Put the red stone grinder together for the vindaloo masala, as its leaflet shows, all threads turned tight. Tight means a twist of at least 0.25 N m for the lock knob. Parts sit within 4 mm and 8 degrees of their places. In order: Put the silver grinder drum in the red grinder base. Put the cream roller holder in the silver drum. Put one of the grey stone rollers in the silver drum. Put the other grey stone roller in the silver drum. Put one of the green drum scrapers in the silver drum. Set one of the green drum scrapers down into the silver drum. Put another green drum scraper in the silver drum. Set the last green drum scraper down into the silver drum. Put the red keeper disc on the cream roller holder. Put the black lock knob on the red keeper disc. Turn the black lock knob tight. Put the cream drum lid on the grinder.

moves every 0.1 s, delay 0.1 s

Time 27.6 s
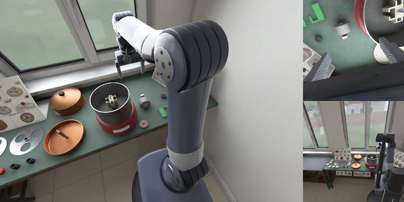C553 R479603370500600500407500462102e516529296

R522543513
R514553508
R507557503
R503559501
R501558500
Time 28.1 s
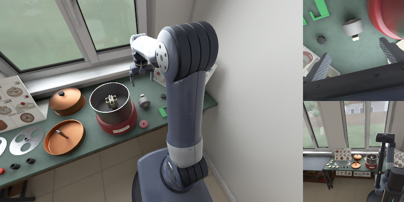C553 R489627377500600500407500462102e516533305

R500553499
R500544499
R501531499
R501519499
R501508500
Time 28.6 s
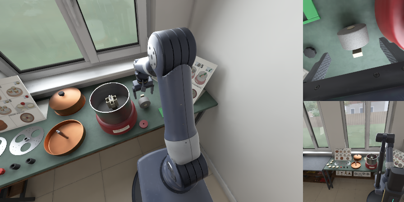C553 R489654377500600500407500462102e511540317

hold
R501499499
hold
R500500499
R500504500
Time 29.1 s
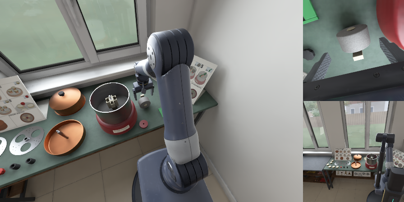C553 R489655377500600500407500462102e511541317

R500510499
R501519499
R501526499
R501528500
R500525499
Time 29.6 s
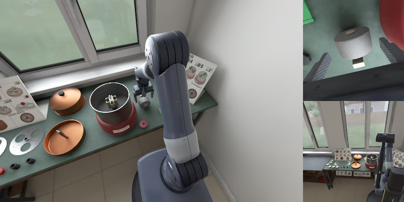C553 R489665376500600500407500462102e509545323

R500518499
R501511499
R501505500
hold
hold
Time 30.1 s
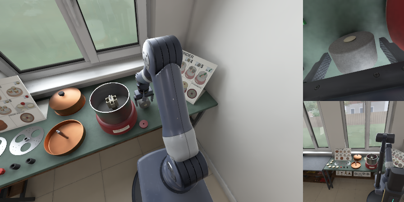C553 R489672376500600500407500462102e508548326

R501499499500500500465
hold
hold
hold
hold
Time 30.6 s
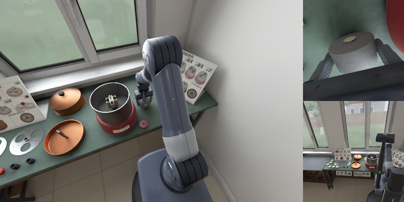C553 R489672376500600500407500462080e508548326

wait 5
R500500500
hold
hold
R500492500
R500483500500498500500
R500468500500493500500
R500454500500487500500
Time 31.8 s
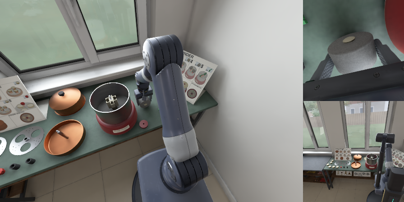C553 R489670376500600500408500461080e508547325

R500443499500483501500
R500438499500480501500
R501436500500479500500
R501436500500479500500
R500435499500478500500
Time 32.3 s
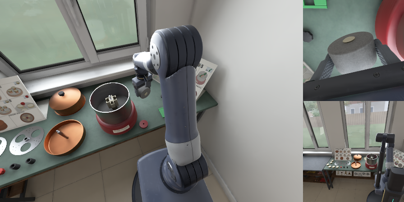C553 R489637376500600499428499431080e515534308

R498436497500478500500
R493437494500477500500
R488439491500476500500
R480445485500475500500
R474454481500476500500
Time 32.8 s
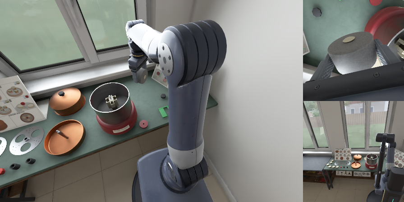C553 R486607374500600499459499409080e517530299

R473468480500480501500
R475481481500485501500
R474490481500486500500
R472496479500485500500
R472508479500483501500
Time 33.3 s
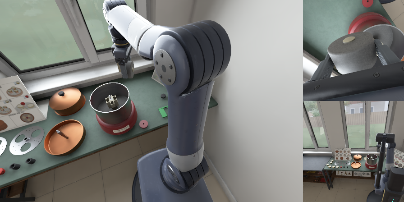C553 R471593364500600499494499400080e515529293

R474519480500479501500
R481530485500479500500
R488537490500481500500
R495534495500486501500
R500529498500491501500
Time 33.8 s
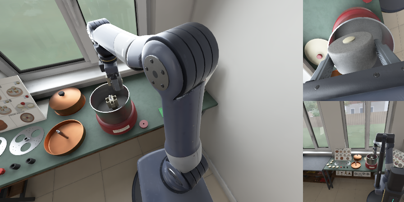C553 R459606356500600499530499405080e511529292

R502529500
R502532500
R501526499
R501517499
R501507499
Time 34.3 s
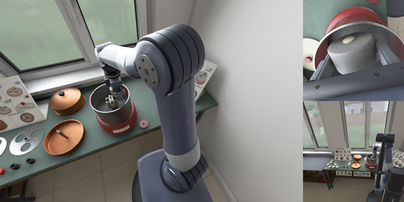C553 R458624355500600499538499407080e508531296

hold
hold
hold
hold
R502501500501500500500
R502504500
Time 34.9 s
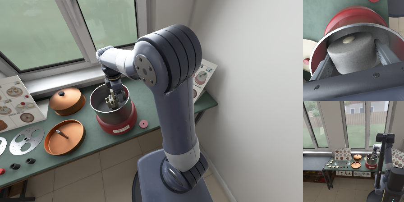C553 R458627355500600500538500407080e507531296

R501505499
R501504500
R501502500
hold
hold
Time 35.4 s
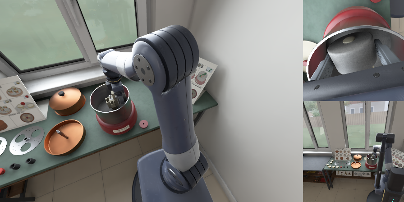C553 R458629355500600500538500407080e506532297

R501497499
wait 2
R501505499
R501513499
R501519500
R501520500
R501516500
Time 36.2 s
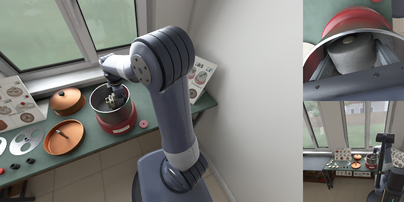C553 R458635355500600500538500407080e505533299

R501510500
hold
R501499499
hold
hold
R501498500
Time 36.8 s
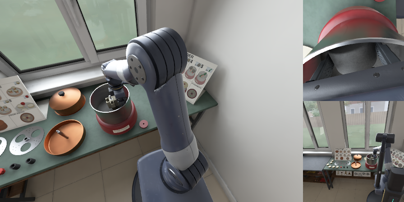C553 R458641355500600500538500407080e503535301

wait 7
R501499500500500500516
hold
hold
R501500499
hold
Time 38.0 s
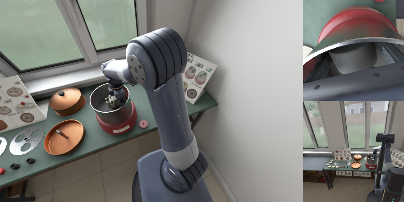C553 R458641355500600500538500407096e503535302

hold
R501498499
R501492499
R501484499
R501472500
R501461500
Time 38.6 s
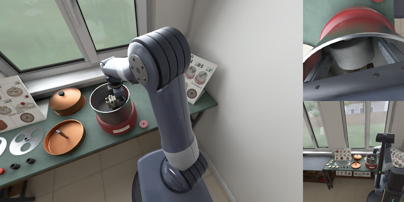C553 R458636355500600500538500407096e504534300

R501458499
R501462500
R498467504
R494471509
R490475515
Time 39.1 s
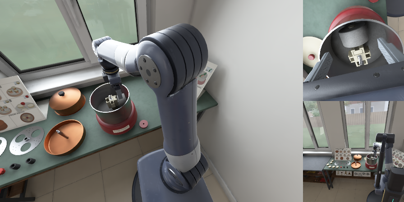C553 R457614357500600500538500407096e508531295

R487478520500501500500
R485483522
R485487521
R488493517
R492498512
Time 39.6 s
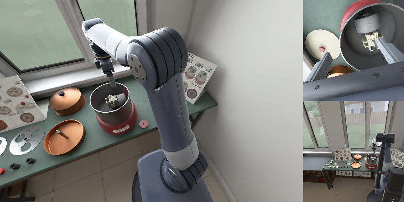C553 R449606368500600500537500407096e502536303

R496500507
hold
hold
hold
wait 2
B500503500
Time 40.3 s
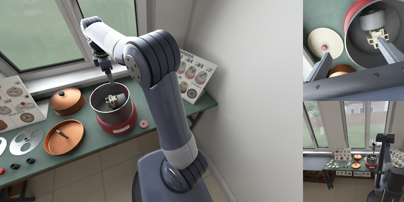C553 R448606370500600500537500407096e501537305

B500507500
B500512500
B499517500
B499523500
B499528500
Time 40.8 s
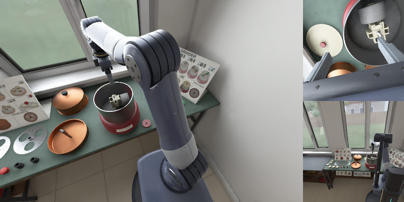C553 R448606370500600500537500407096e500537305

B499532500
B499536500
B499541500
B498545500
B498549500
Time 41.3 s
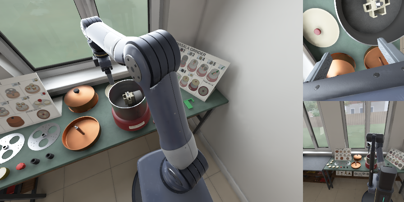C553 R448606370500600500537500407096e500537305

B498553500
B498556499
B498560499
B498563500
B498566500
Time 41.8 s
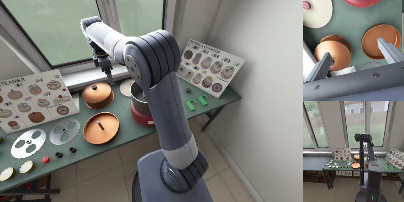C553 R448606370500600500537500407096e500537305

B498567500
B498570500
R501499499 B497571500
B497573500
B497574500
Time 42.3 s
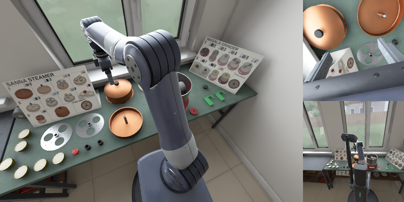C553 R448606370500600500537500407096e505537306

B498574500
B498574499
B498574499
B497574500
B497572500
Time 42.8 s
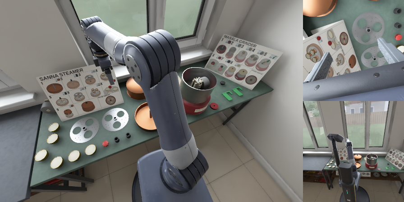C553 R448606370500600500537500407096e505537306

B497572500
B498571500
B498568500
B498566500
B498563500
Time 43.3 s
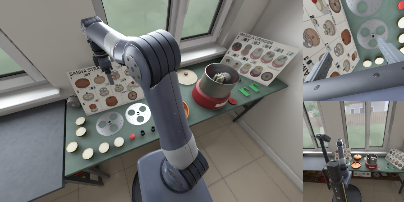C553 R448606370500600500537500407096e501537305

B498561499
B498557500
B498554500
B498551500
B498547500
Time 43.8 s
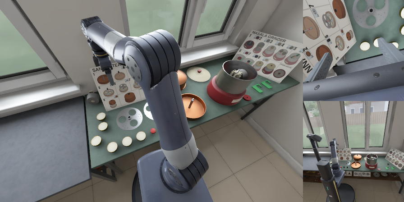C553 R448606370500600500537500407096e504537305

B499542500
B499539500
B499534500
B499529500
B499524500
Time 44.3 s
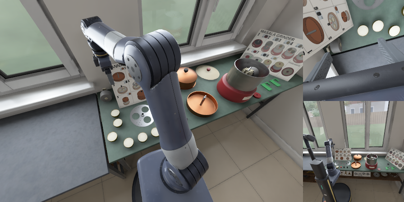C553 R448606370500600500537500407096e503537305

B499520500
B499514500
B500509499
hold
hold
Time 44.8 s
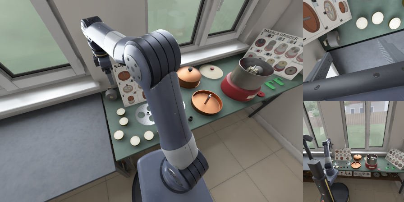C553 R448606370500600500537500407096e501537305

hold
hold
R496504502500505500504
R491510505500512500500
R482520508500521499500
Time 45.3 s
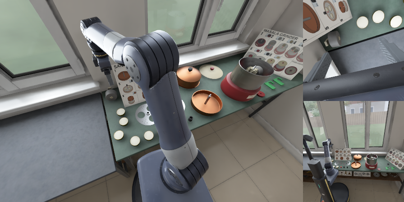C553 R447608371500600500531500405100e500537305

R475527511501528499500
R471530513501531499500
R472529513501532499500
R477525511501528499500
R481521510501523500500
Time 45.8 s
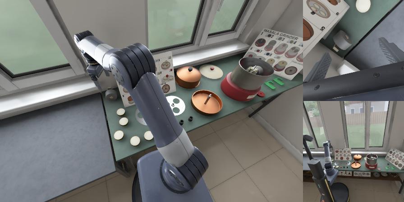C553 R433622377503600500478501402100e488548314

R482524511501526500500
R481530514502532499500
R484537518502538499500
R490540519503540500500
R499539519503538500500
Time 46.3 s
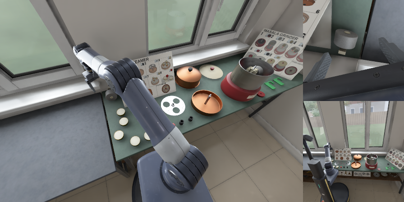C553 R423639385505600501428504431100e478564323

R505534517503533500500
R508525513502524500500
R508515508501515500500
R505507504501508500500
hold
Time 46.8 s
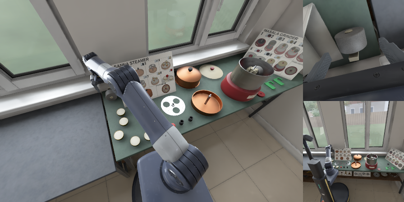C553 R425654393507600502404507472100e476575330

hold
hold
hold
R501498499
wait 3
R504503500
R506509501
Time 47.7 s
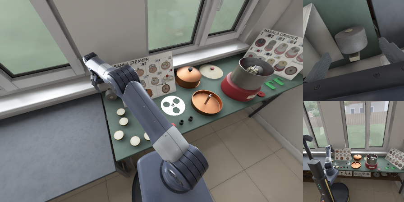C553 R425654393507600502404507473100e476575330

R506518501
R505526500
R504529500
R503526500
R503518500
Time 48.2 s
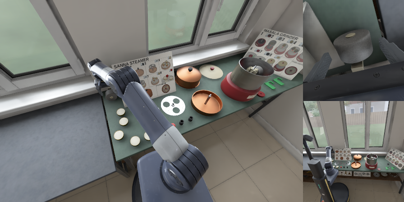C553 R428666393507600502404507473100e475580332

R502511500
R501504500500500500500
R501501499
hold
R501499499500500500467
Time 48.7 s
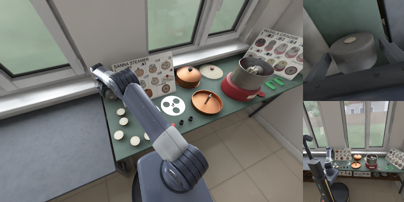C553 R428671393507600502404507473100e475581332

hold
hold
hold
hold
hold
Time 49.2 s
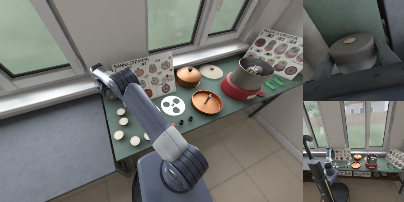C553 R428671393507600502404507473080e475581332

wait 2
R501492499
R501485496
R502476488500501501500
R504468479500503501500
R505460469501504500500
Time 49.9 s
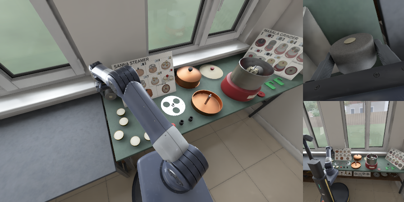C553 R429665390507600501404507474080e476576330

R506455462501504500500
R508452458500504500500
R510451459500504500500
R511454462500504500500
R512461468500504500500
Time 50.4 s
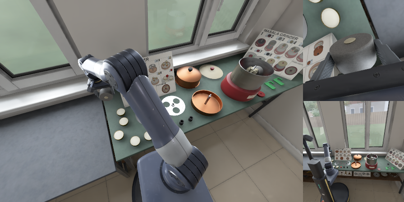C553 R432641369506600502402507482080e483552315

R515471477500503500500
R521479485500502500500
R531480489500503500500
R539478490500503500500
R540478491500503500500
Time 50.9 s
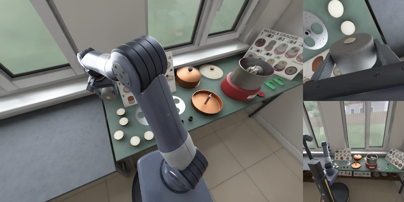C553 R444628359506600502401507488080e494539303

R536480492500503500500
R532482494500503499500
R532482495500503499500
R539477494500503500500
R547471494500503500500
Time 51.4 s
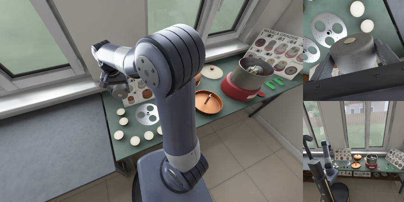C553 R465618355507600501400507494080e511529292

R552466496501504500500
R552464498501505500500
R547466499500504500500
R540470500500503500500
R529477500500502499500
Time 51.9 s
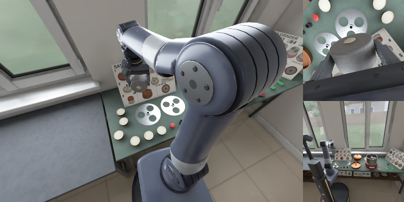C553 R489602353506600502400506500080e523525281

R519484500500502499500
R509491501
hold
hold
hold
hold
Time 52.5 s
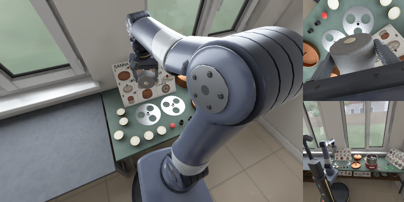C553 R496597353507600501400507503080e526524277

hold
R501499500
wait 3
B500499500
B500495500
B501488500
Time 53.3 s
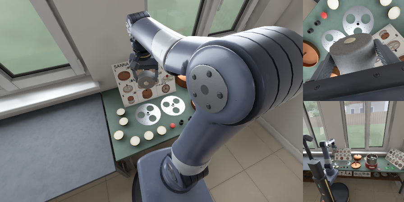C553 R496597354507600501400507503080e526524277

B502482500
B502476500
B502470500
B503464500
B504459500
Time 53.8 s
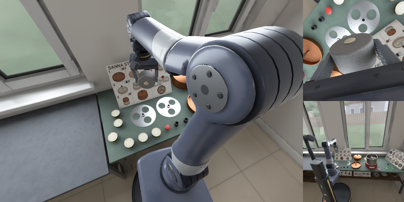C553 R496597354507600501400507503080e527524277

B504455500
B504450501
B505446501
B505442500
B505438500
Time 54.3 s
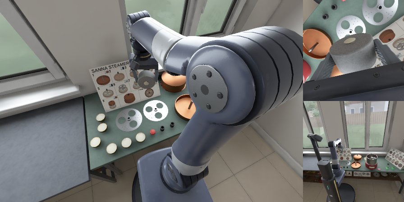C552 R496597354507600501400507503080e526524277

B506435500
B506432500
B506430500
B506429501
B506428501
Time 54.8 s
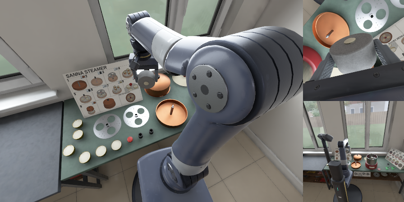C553 R496597354507600501400507503080e526524277

B506427500
B506427500
B506428500
B506429501
B506431501
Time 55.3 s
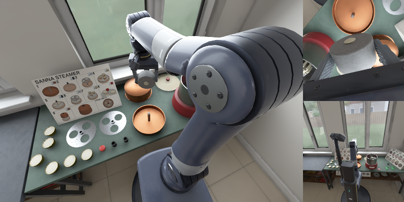C553 R496597354507600501400507503080e526524277

B506431500
B506434500
B505439500
B505442500
B505445500
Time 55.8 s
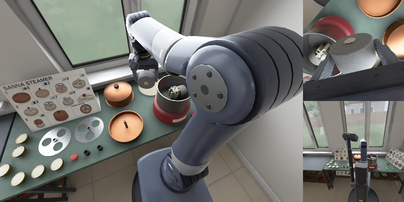C553 R496597354507600501400507503080e526524277

B504450501
B504456501
B504460500
B503465500
B502471500
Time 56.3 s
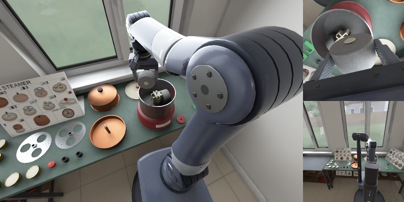C553 R496597354507600501400507503080e526524277

B502476500
B501482500
B501489500
hold
hold
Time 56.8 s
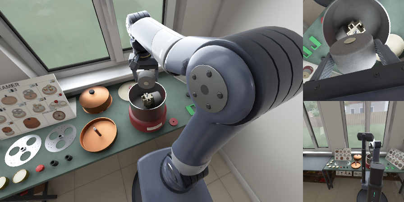C553 R496597354507600501400507503080e526524277

hold
hold
hold
R501491500
R500486499500503500500
R495487497500511501500
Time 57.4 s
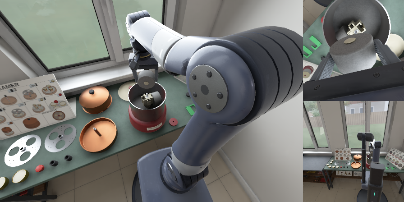C553 R496596354507600501400507503080e526524277

R490491496500519501500
R486496495500522501500
R484501493500522501500
R485504493500523501500
R486508494500525500500
